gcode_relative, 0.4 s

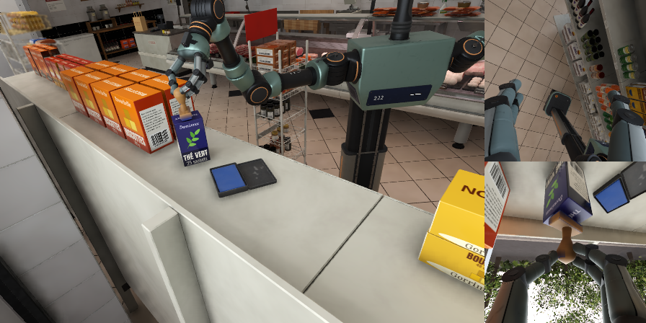R 464 -732 471, 66 -35 -67, 47 88 0, 20, tips 0 -19 144, 12 19 146, -12 18 146. L 309 504 500, 41 -14 -90, 36 -88 30, 126, tips 0 75 145, 12 -74 147, -12 -74 147. Camera 1176 -560 697, -84 -5 -54, 1 99 -10

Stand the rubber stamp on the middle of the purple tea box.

T1 G91 G1 X-0.3 Y0.8 Z0.8 A0.0 B0.0 C0.0 S4.6
T2 G91 G1 X-0.5 Y0.5 Z-0.1
